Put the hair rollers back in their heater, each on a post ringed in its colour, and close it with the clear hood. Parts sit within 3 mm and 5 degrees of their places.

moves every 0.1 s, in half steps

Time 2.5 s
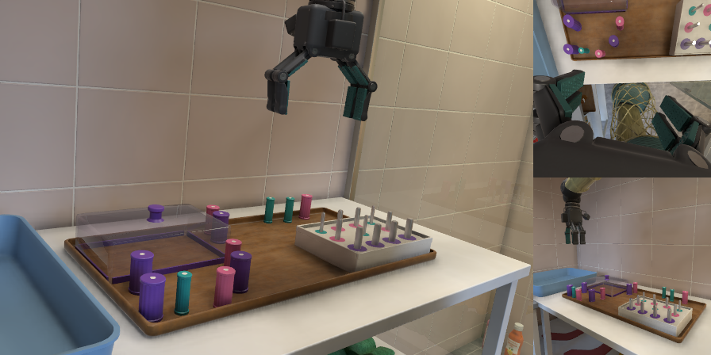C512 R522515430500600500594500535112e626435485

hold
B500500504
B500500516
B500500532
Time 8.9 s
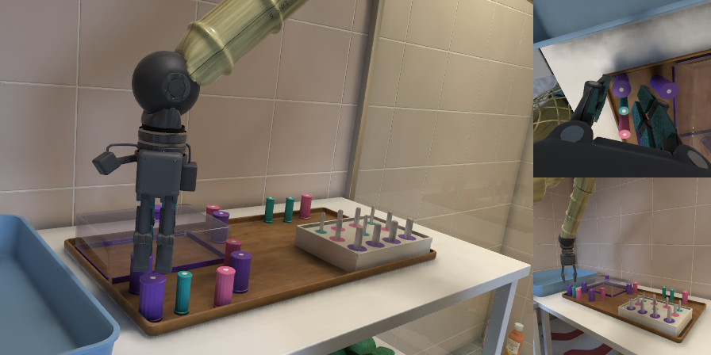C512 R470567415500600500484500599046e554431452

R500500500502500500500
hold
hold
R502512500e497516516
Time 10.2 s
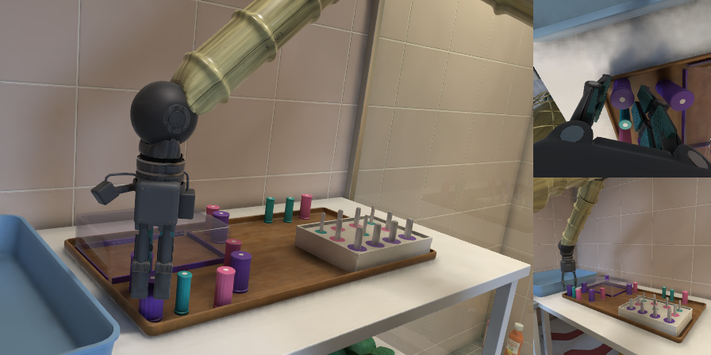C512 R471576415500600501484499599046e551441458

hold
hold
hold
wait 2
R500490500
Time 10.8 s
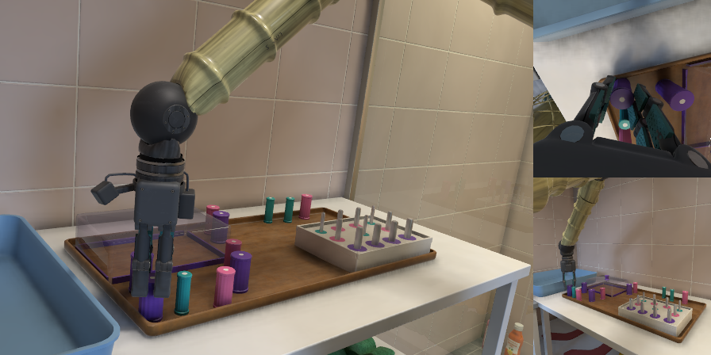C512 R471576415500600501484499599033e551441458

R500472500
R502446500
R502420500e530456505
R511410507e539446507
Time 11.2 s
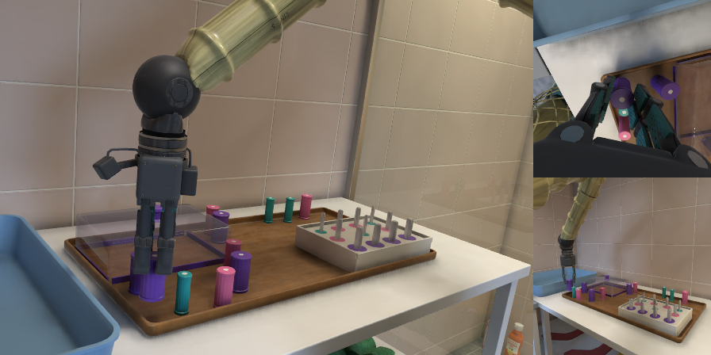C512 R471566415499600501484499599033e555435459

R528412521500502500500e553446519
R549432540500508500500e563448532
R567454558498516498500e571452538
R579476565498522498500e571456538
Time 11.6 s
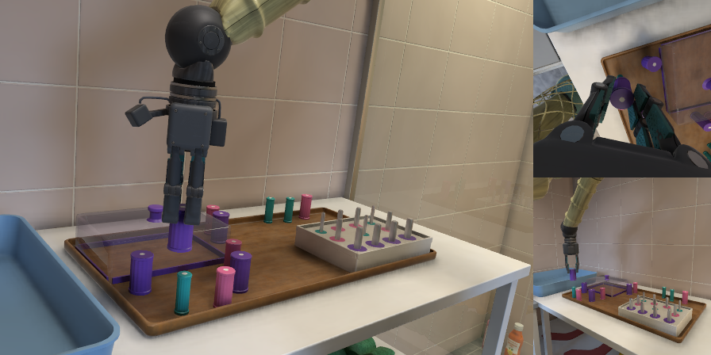C512 R480550423499600501490499600033e569423465

R582490567500526498500e571460536
R584496568500526498500e569464532
R586500572500526500500e572468530
R586500572500528500500e574470529
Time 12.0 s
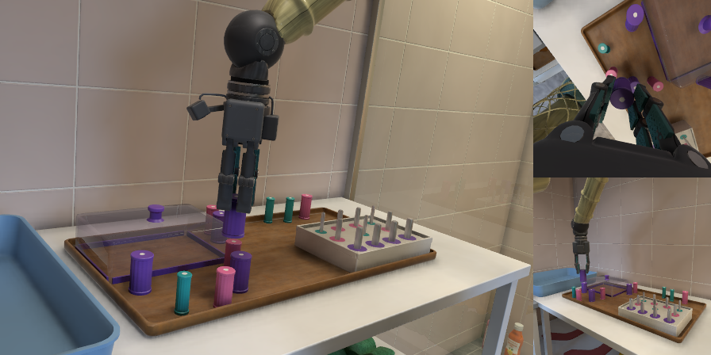C512 R499549438499600500510500600033e585415472

R586500570500528498500e572472526
R584500570500526498500e570474524
R582500569500526498500e572476522
R584500568500526498500e574480523
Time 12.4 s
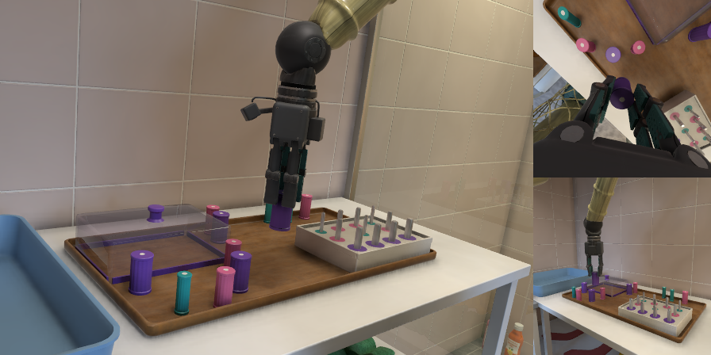C512 R515549451499600500528500596033e601409478

R584498568502526498500e574480521
R584498570502526498500e575482517
R582500569500526500500e575484515
R582500569500528500500
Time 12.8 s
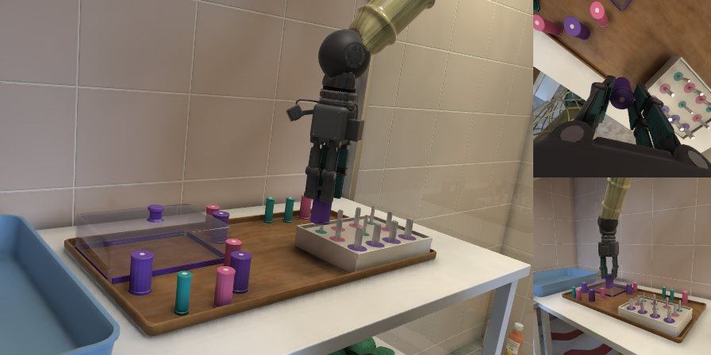C512 R536549468499600500548500588033e619405483

R584498570502528498500
R584500570502526498500e578490509
R584500570500526498500e576490507
R582498569500526498500e578494507
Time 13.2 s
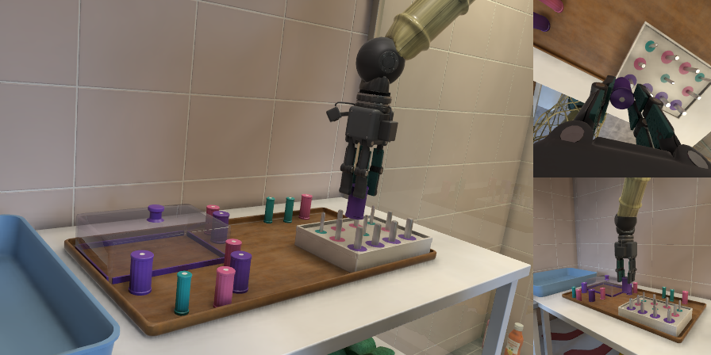C512 R554549483499600500565500576033e637404486

R582498569502526498500e578496505
R580500567502522498500e574500504
R575502563502514498500e570504506
R562508552502508498500e554508507
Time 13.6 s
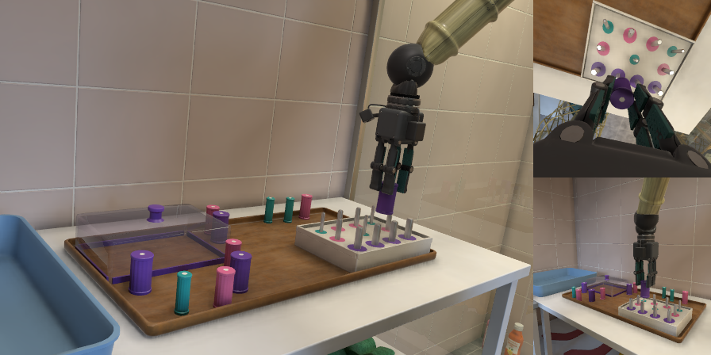C512 R572550498499600500576500565033e654405488

R545514538e534508507
R526514524e514506505
R507512511e498504504
R500508502500500500500e492500501
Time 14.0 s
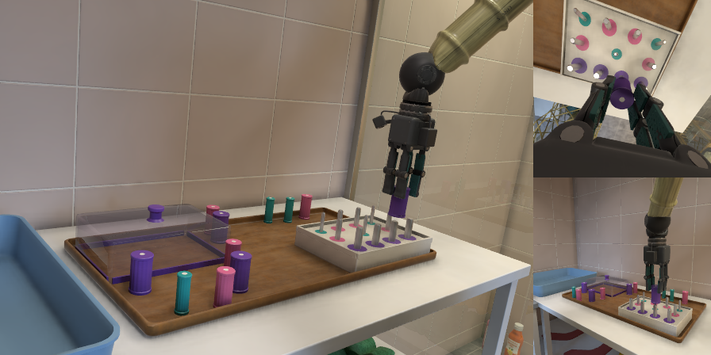C512 R579553503500600501577500563033e659407490

Re494498499
R500500498
hold
hold
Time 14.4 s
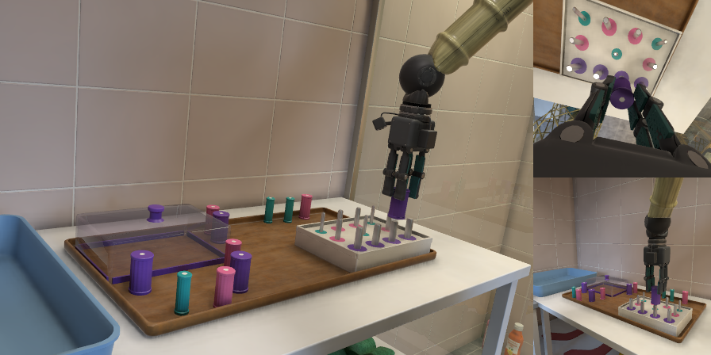C512 R579553503500600500577500563033e658406489

R498500500
R496506498
R496510496
R498510498
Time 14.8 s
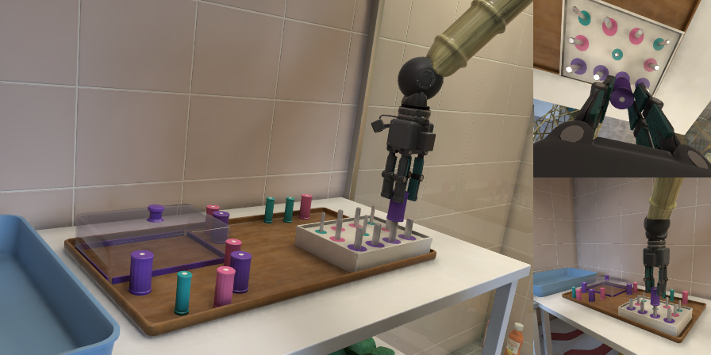C512 R578555503500600500577500563033e657407490

R502510500
R502510500
R500510498
hold
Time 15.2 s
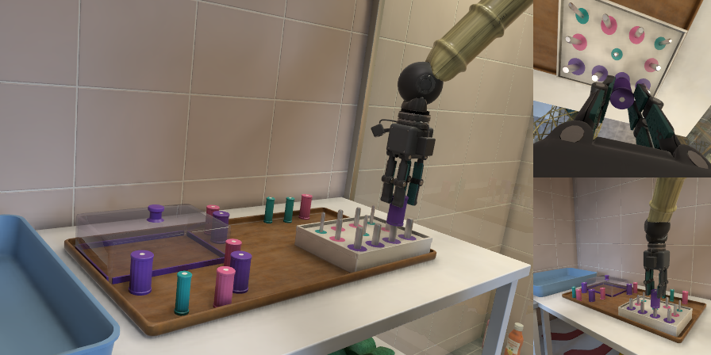C512 R578557503500600500577500563033e656408491

hold
R500500500
R500510500
R498522500
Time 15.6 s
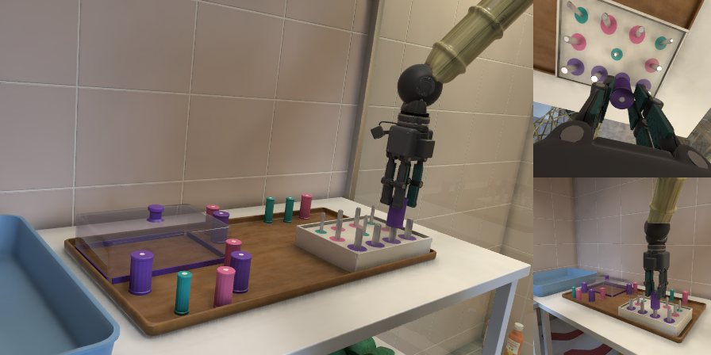C512 R578559503500600500577500563033e655408491

R498530498
R498534498
R500528498
R500520498e480504502
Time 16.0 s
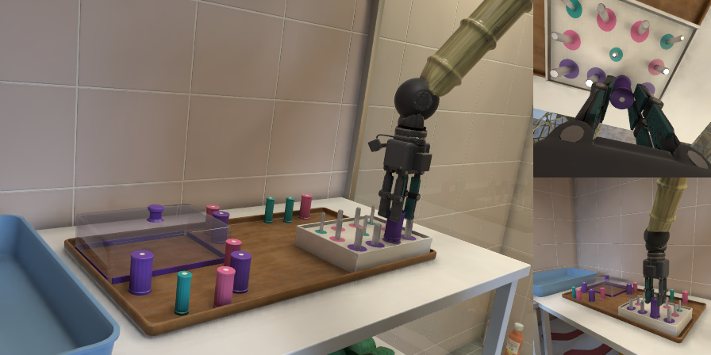C512 R578565503500600500577500563033e650411494

R500510500e484500499
R498506498500500500510e492500501
R498502498500500500508e498500502
hold
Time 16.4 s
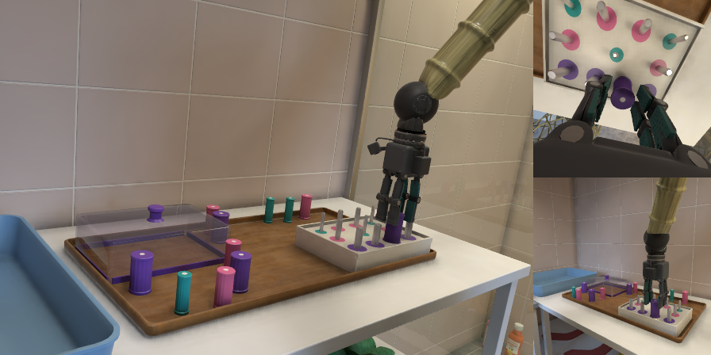C512 R578567503500600500577500563042e648411494

hold
R500496500
R500482500
R498464498
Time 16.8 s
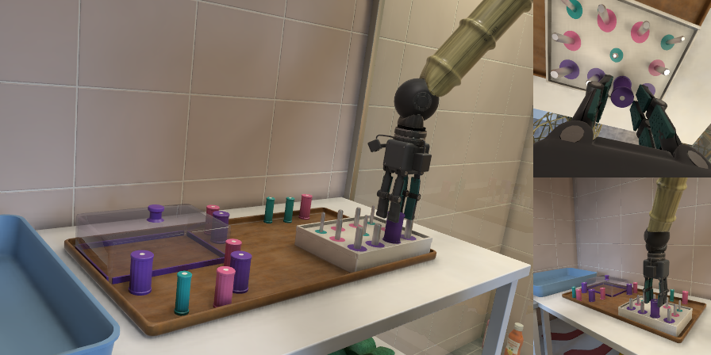C512 R578564503500600500577500563042e649411494

R493450491
R479446482
R455462462e472474475
R433482444500500498490
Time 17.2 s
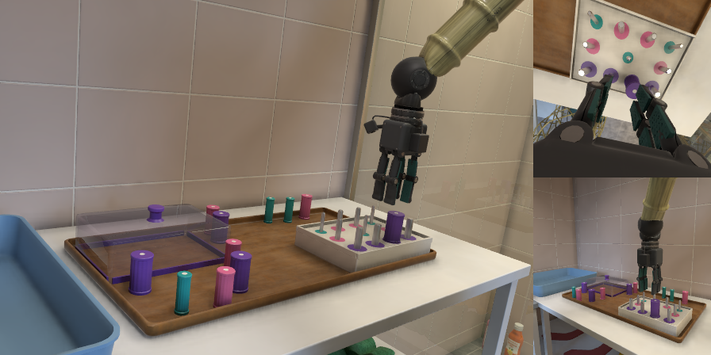C512 R572555497500600501577500563042e651406490

R419494435
R418498433e414488478
R420500431500500502500e410490472
R420500431e414494472
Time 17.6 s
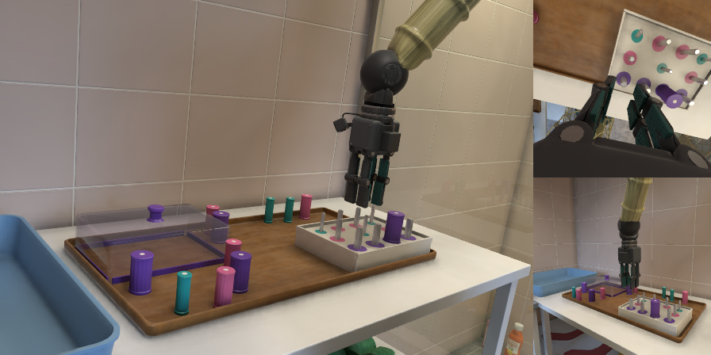C512 R554554483500600501577499563032e631403484

R418500431e418498473
R418500431e420500473
R418500431e420502471
R418498431e422504469
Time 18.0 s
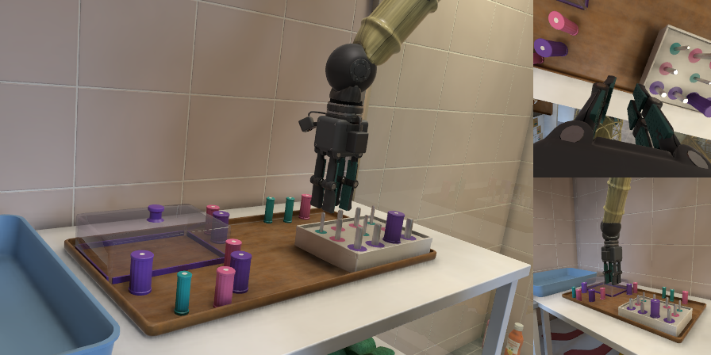C512 R536554467500600501577499563032e612403477

R418500431e427508467
R418500431e429510466
R420500433e431510466
R420500433e433512464
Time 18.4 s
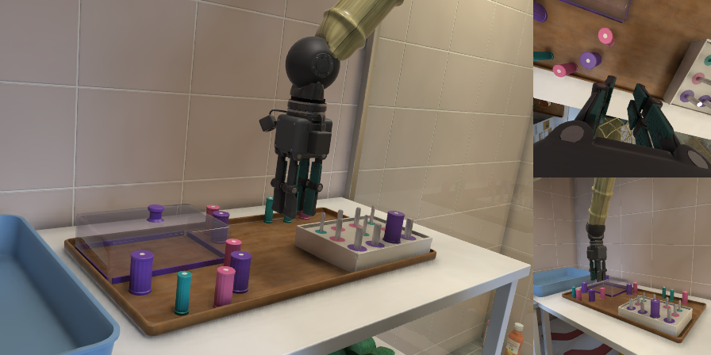C512 R518554453500600501577499563032e596405469

R420500433e433514462
R420500433e435516462
R420502433e435520462
R420504433e435524460
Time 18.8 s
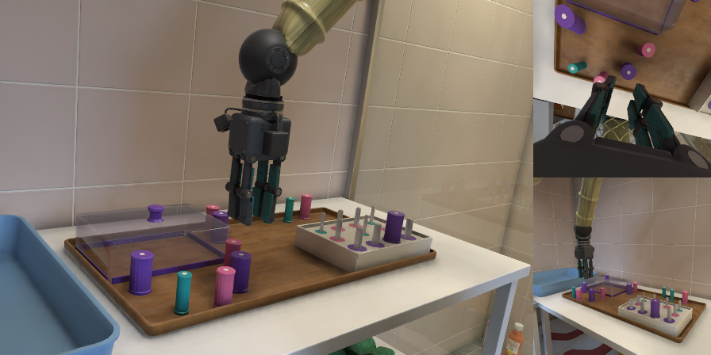C512 R500555438500600501577499563032e581408460

R420510433e435528458
R421516435e433532458
R431528440e437536462
R442536451e445544483
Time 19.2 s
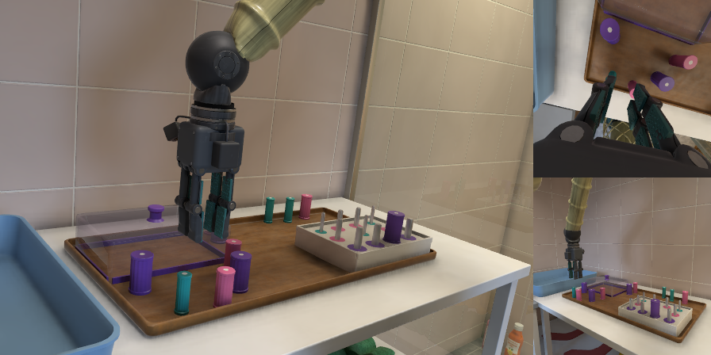C512 R484559424501600501577499563032e566415451

R465540469e461548509
R483538486e475538512
R494528495e486520503
R498514498e492508499
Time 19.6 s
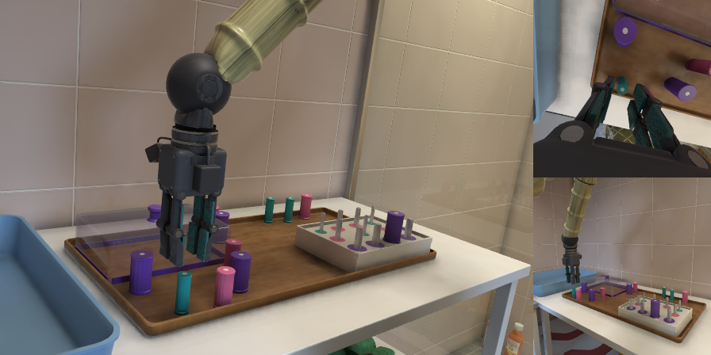C512 R480566421500600501577499563032e559424452

R500506498e498502500
hold
R502500502
hold
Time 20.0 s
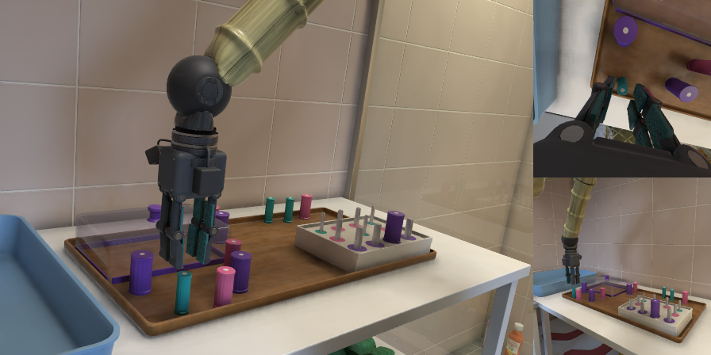C512 R480567421500600501577499563032e559424452

hold
hold
R502514500
R502528502
R502536502e484520499
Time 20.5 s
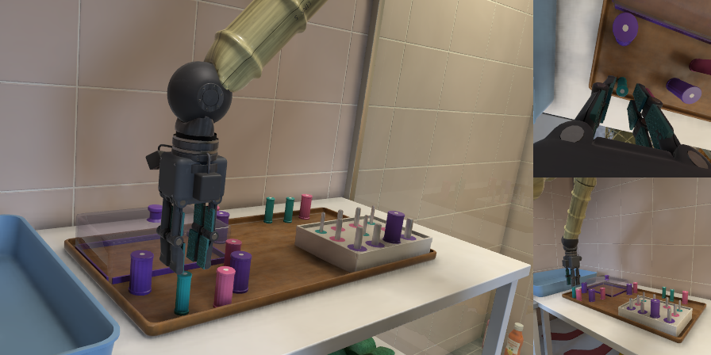C512 R481570421500600501577499563032e558426452

R500538502e482518494
R500530500e486514495
R500518498e492510497
Re496504498
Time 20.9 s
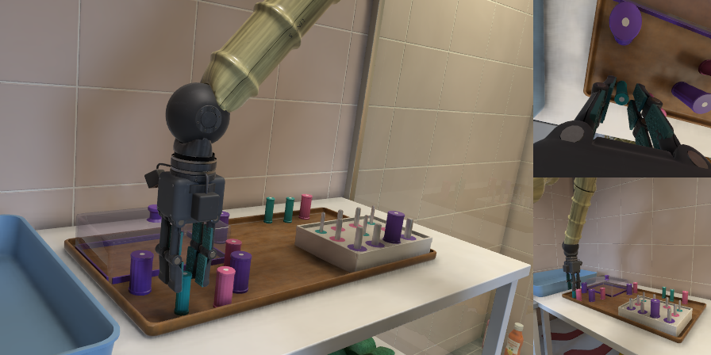C512 R481576421500600501577499563032e555429451

hold
R500500500500500500468
hold
hold
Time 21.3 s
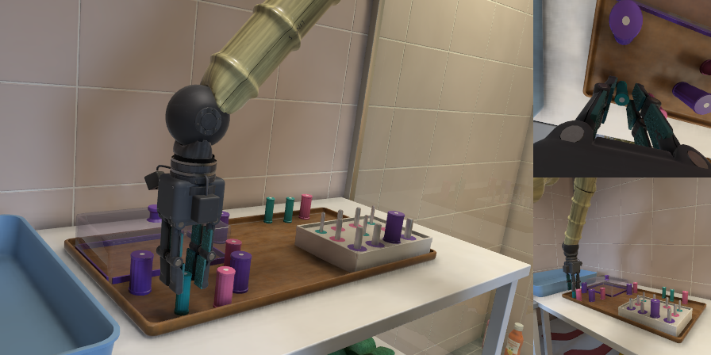C512 R481577421500600501577499563020e555429451

R500498500
R500496500
R502480500
R504460504e522474506
